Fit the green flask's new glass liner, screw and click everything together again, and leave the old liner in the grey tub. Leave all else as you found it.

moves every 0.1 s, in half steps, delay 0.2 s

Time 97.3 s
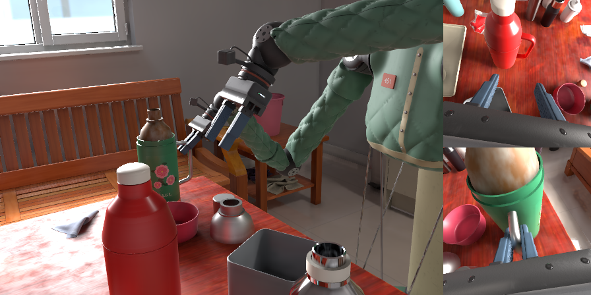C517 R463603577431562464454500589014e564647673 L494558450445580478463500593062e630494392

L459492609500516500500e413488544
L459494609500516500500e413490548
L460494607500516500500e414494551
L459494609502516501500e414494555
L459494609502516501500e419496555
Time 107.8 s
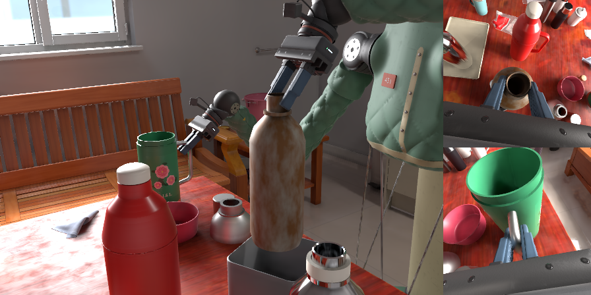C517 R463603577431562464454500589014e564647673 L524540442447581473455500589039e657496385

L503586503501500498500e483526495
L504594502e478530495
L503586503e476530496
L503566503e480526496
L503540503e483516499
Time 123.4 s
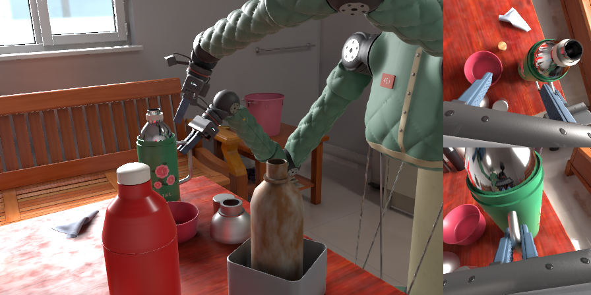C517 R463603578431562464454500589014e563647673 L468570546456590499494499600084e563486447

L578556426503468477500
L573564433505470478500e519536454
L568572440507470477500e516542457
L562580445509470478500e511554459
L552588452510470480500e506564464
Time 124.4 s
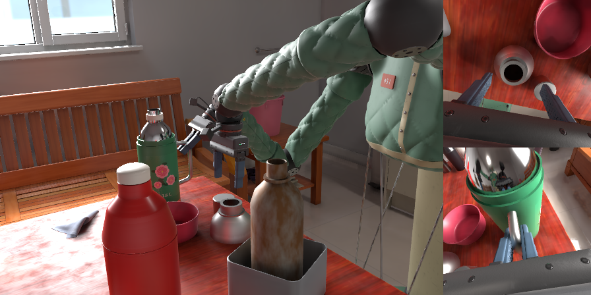C517 R463603578431562464454500589014e564647673 L501608516496600497442500581084e573504425

hold
hold
hold
L504508500
L504522502
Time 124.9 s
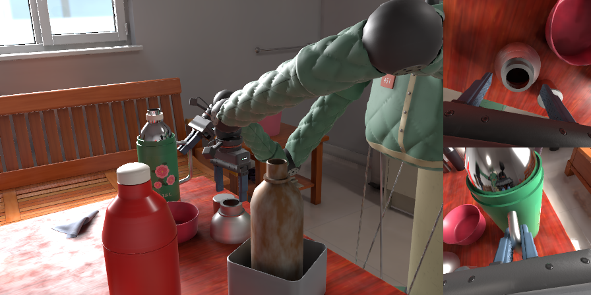C517 R463603578431562464454500589014e564647673 L502615515500600500436500577084e573509423

L502534501
L502536501
L503530499
L503518499
L503508499
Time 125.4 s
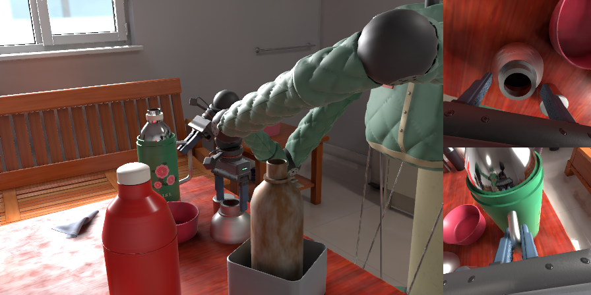C517 R463603578431562464454500589014e564647673 L502623516500600500436500577084e571513424

hold
hold
L502498501500500500460
L502498501500500500460
L503498499500500500460
L503496499500500500460
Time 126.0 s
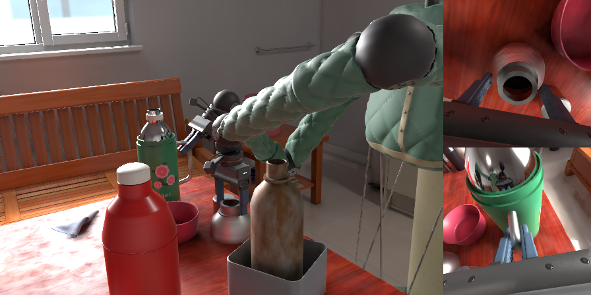C517 R463603578431562464454500589014e564647673 L502625516500600500436500577078e571515424

L503496499500500500490
L503496499500500500490
L503492499500500500490
L503480499e499494502
L503472499e502486501
L503470499
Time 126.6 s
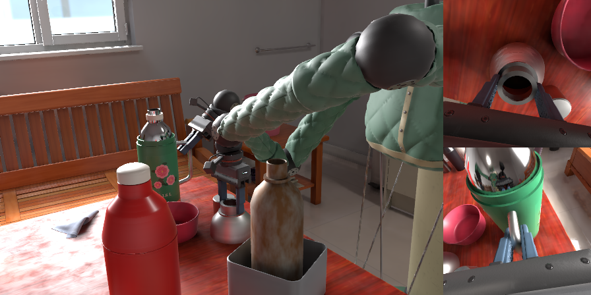C517 R463603578431562464454500589014e564647673 L502625515500600500436500577059e571515424

L502478501
L502488501
hold
hold
hold
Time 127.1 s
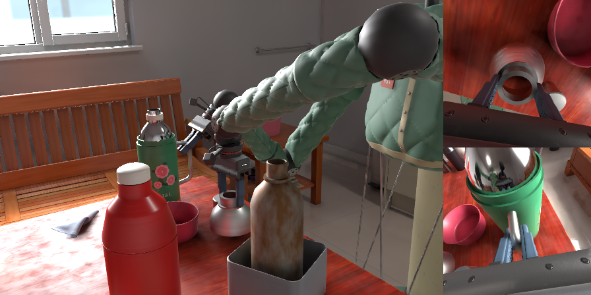C517 R463603578431562464454500589014e564647673 L502619516500600500436500577059e572511424

hold
L503498499
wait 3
L500478500500498500500
L500456500500494500500
L499428502499488502500
L498408504501484503500
L494398508502484501500e508456508
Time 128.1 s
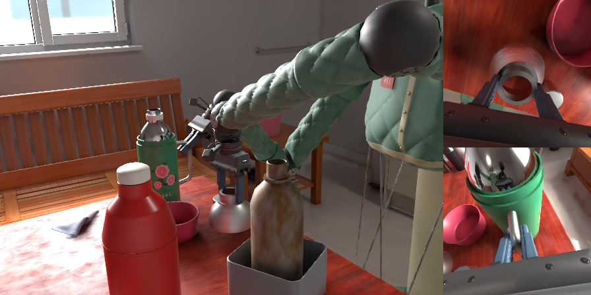C517 R463603578431562464454500589014e564647673 L502616516500600500435500576059e572509424

L489394511501482498500e505450513
L485392515500482500500
L481396520500482500500
L474400526500482500500
L467402532500482500500
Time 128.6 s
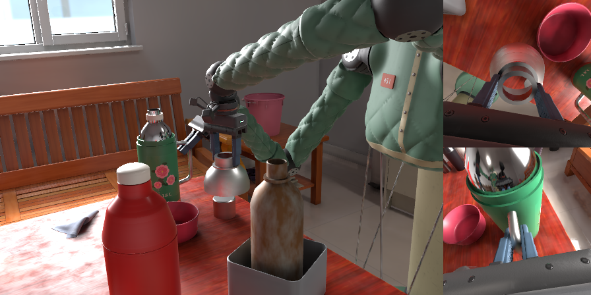C517 R463603578431562464454500589014e564647673 L499589518500600500424500565059e576495425

L462408539500484500500
L456416543500484500500e471466555
L451422551500482500500
L444430557499482502500
L439438559501482503500
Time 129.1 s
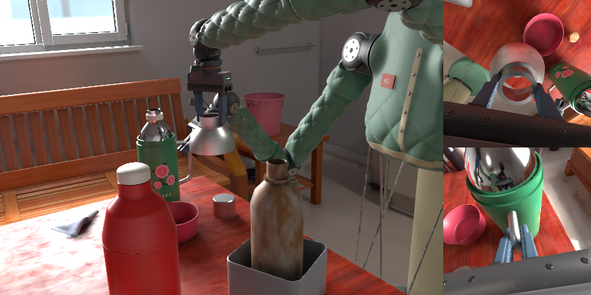C517 R463603578431562464454500589014e564647673 L489565528500600500414500552059e572483436

L435446562501482503500
L434454566499482502500
L432462569500482500500
L430468570502482501500
L428476570501482503500
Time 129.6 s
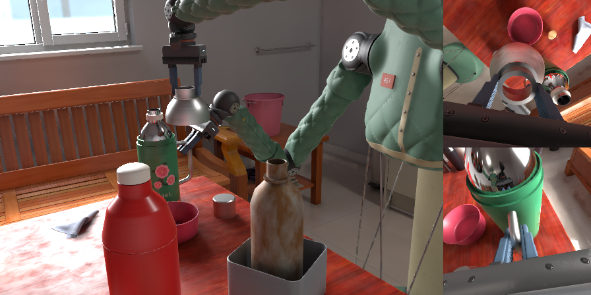C517 R463603578431562464454500589014e564647673 L472550544500600500407500536059e562478456

L427486571499482502500
L431496567499484502500
L445518555501486503500
L461540538501490503500
L480562518
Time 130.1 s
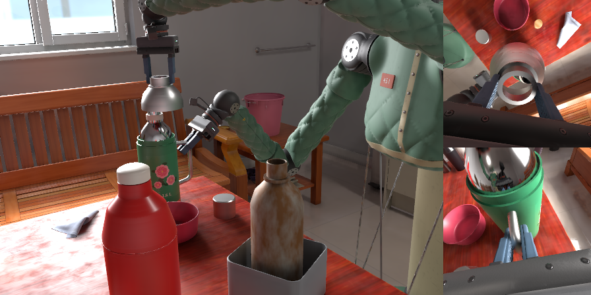C517 R463603578431562464454500589014e563647673 L452545564500600500402500521059e550481482

L496574505499498502500
L503568499
L504554500
L503538499
L503526499500498500500
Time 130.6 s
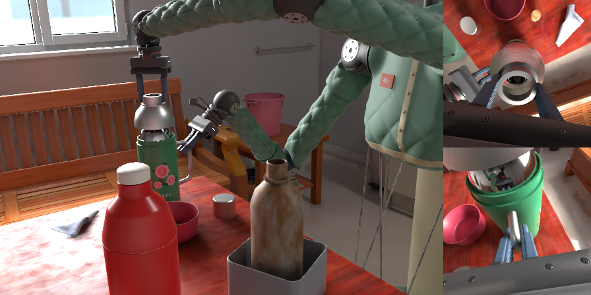C517 R463603578431562464454500589014e563647673 L446561569499600500401499516059e545490489

L503518499500490500500
L503510497500478500500
L503504497500464500500
L503504499502454501500e493504523
L503502499500452500500
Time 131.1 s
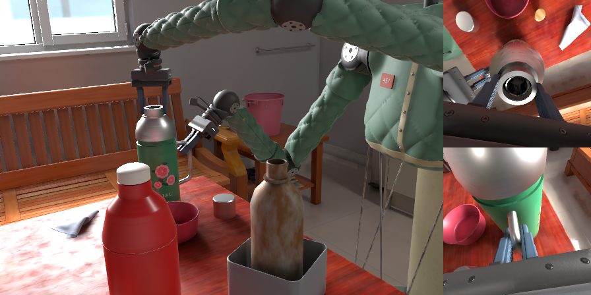C517 R463603578431562464454500589014e563647673 L446569569499600500400499508059e543493489

L503500499500460500500
L503498499500474500500
L503496499
hold
hold
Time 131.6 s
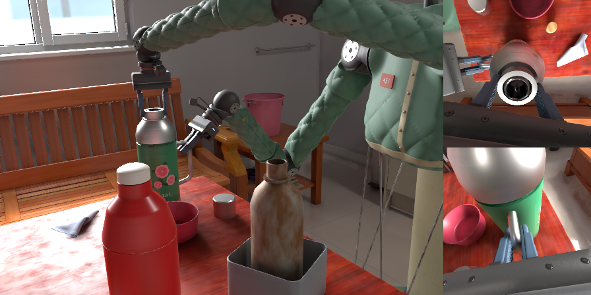C517 R463603578431562464454500589014e563647673 L446571569499600499404499472059e544491491

L503498499
L503502499500504500500
L503502499500522500500
L502502501500546500500
L502504501500578500500
L503504499500604500500
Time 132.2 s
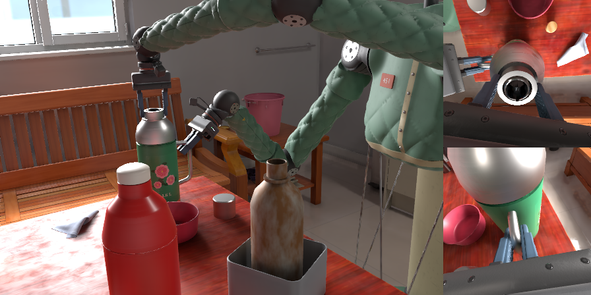C517 R463603578431562464454500589014e563647673 L446571569500600500403500477059e544491491

L503504499502614501500
L503504499502616501500
L503504499500614500500
L502504501500616500500
L502504501502614501500
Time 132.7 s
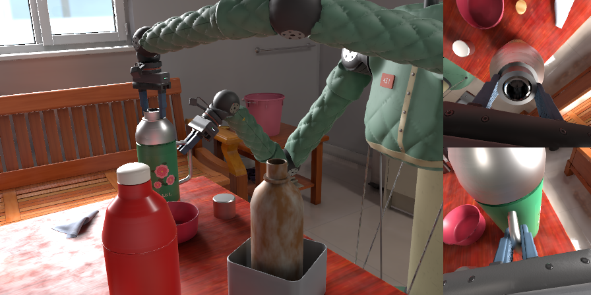C517 R463603578431563464454500589014e563647673 L446571569500600500421500562059e542498487

L503504499502618501500e485554500
L503504499502614501500
L503504499502612501500
L502504501502612501500
L502504501500612500500
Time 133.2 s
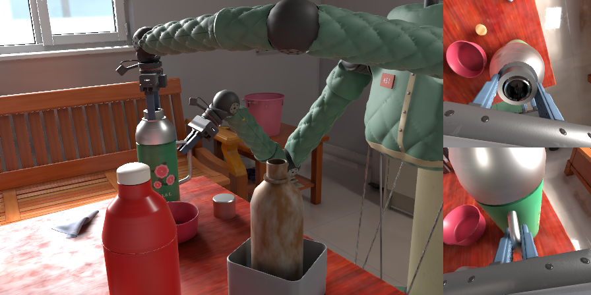C517 R463603578431562464454500589014e563647673 L446571569500600500514500599059e541506485

L502504501500610500500
L502504501502612501500
L503504499503610499500
L503504499500610500500
L504504500500608500500
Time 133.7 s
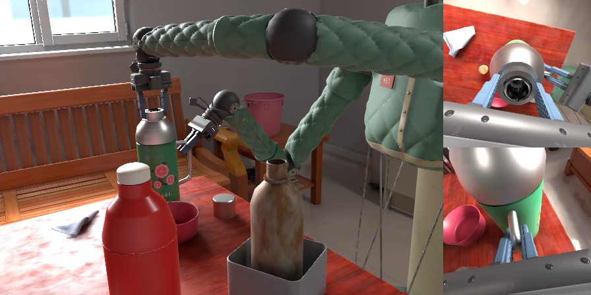C517 R463603578430562464455500589014e564647673 L446571569500600500592500540059e540511484

L504504502500612500500
L502504501500612500500
L503504499500610500500
L503504499502610501500
L504504500502612501500
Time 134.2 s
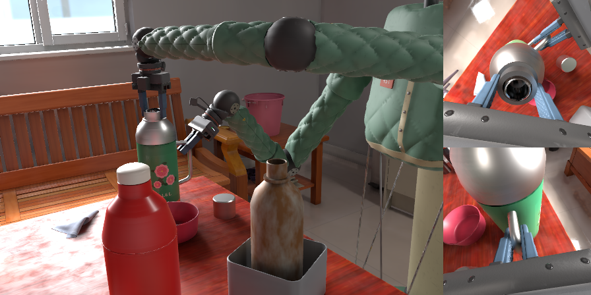C517 R463603578430562464455500589014e564647673 L446571569501600499583499444059e539515484

L504504502502614501500
L504504502502606501500
L504504502502592501500e495516511
L504504500502568501525
L504504500502538501500
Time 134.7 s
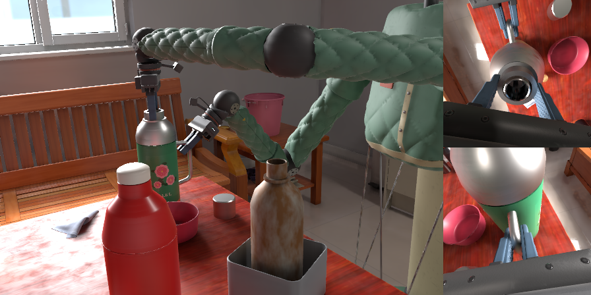C517 R463603578430562464454500589014e564647673 L446572569500600499498499400059e539518483

hold
hold
hold
L503496499
L503496499500490500500
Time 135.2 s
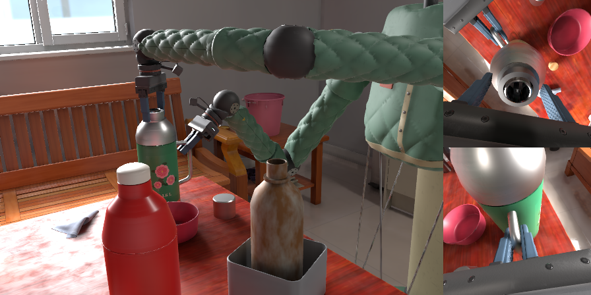C517 R463603578431562464454500589014e563647673 L446573569500600500467500406084e539518483

L503496499500462500500
L503496499500432500500
L504496500500408500500
L504496500500396500500
L503496499500390500500
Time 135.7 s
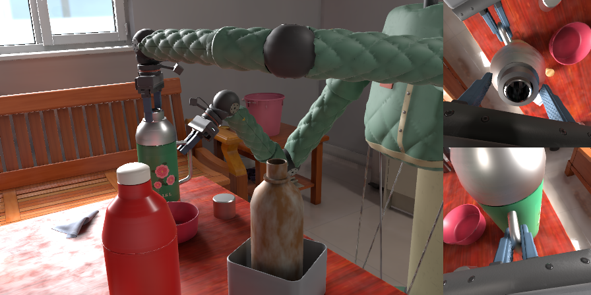C517 R463603578431562464454500589014e563647673 L446572569500600500493500400084e539518483

L503496499500388500500
L503496497500390500500
L503496497500390500500
L503496499500388500500e498496516
L504496500499390502500
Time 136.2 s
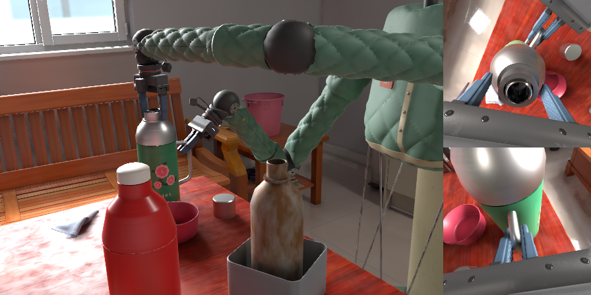C517 R463603578431562464454500589014e563647673 L446572569501600500580499440084e539516483

L504496500499390502500
L503498499500390500500
L503496499502388501500
L503496499502390501500
L503496499500390500500e496494520
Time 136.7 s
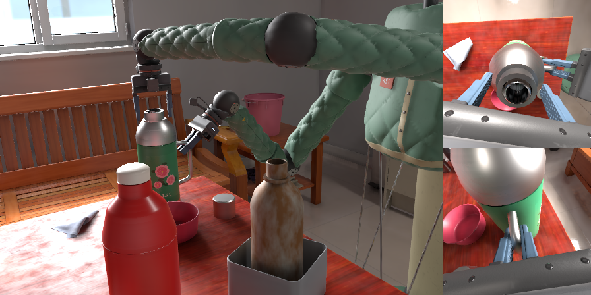C517 R463603578431562464454500589014e563647673 L446573569501600500593500538084e540512484

L503496499500390500500
L504494500500390500500
L503496497500392500500
L503496499500390500500
L503498499500390500500e497490523
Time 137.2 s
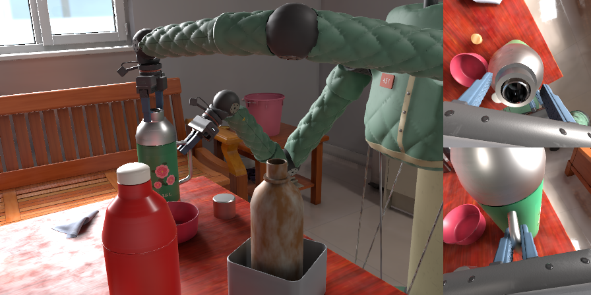C517 R463603578431562464454500589014e563647673 L446572569500600500516500599084e541507484

L503496499500390500500
L504494500500390500500
L504496500500388500500
L503496499500392500500
L503496499500394500500
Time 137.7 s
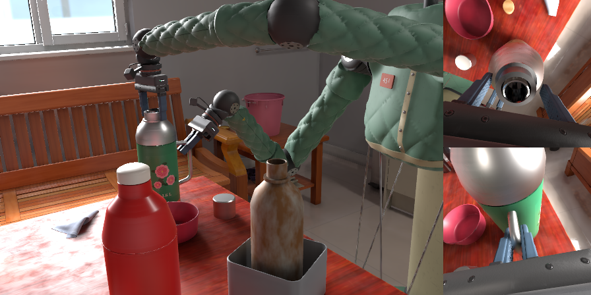C517 R463603578431562464454500589014e563647673 L446572569500600500424500564084e542501486

L503498499500404500500
L503496499500422500500
L503494499500456500500
hold
L505498498500498500500
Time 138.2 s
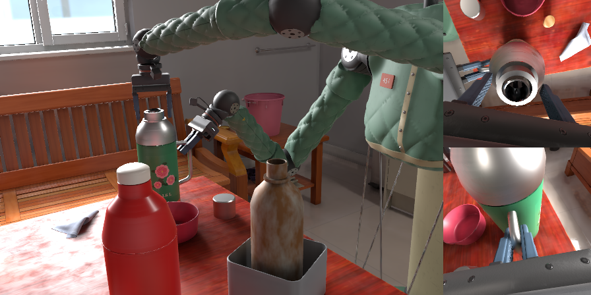C517 R463603578431562464454500589014e563647673 L446572569500600500402500481084e543496489

hold
hold
L503494497
L504494495502500501460
L506496496502500501460
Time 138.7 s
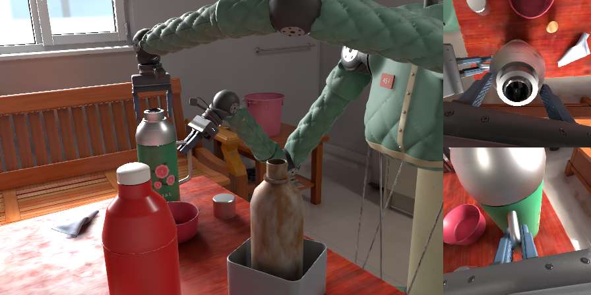C517 R463603578431562464454500589014e563647673 L446572569500600500403500474084e543496489

L505496498500500500460
L503496499500500500460
L503496499500500500460
L503496499500500500490
L504498500500504500490
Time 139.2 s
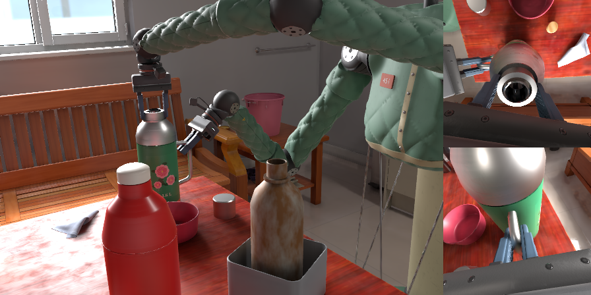C517 R463603578431563464454500589014e563647673 L446572569500600500403500474059e543496488

L504500500500518500490
L503502499500534500500
L503508499500556500500
L503514499500576500500
L504514500500592500500
L504514500500608500500
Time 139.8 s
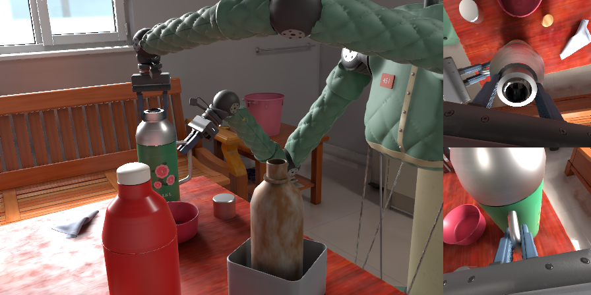C517 R463603578431563464454500589014e563647673 L446572569500600500400500499059e543497487

L504514500500614500500
L504514500500616500500
L504514500500618500500e489540506
L504514500500616500500e491536505
L505514498500616500500e492536503
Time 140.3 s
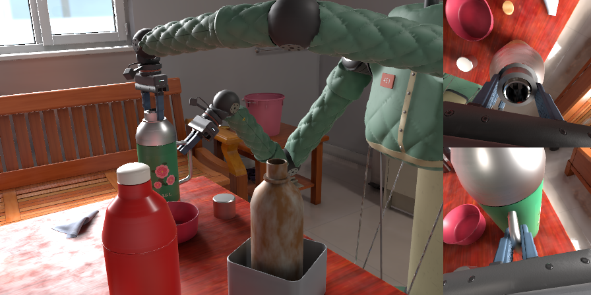C517 R463603578431563464454500589014e563647673 L446572568500600500441500581059e541504485

L505514498501612498500
L505514498501612498500
L505514498500610500500
L505514498500610500500
L505514498500612500500
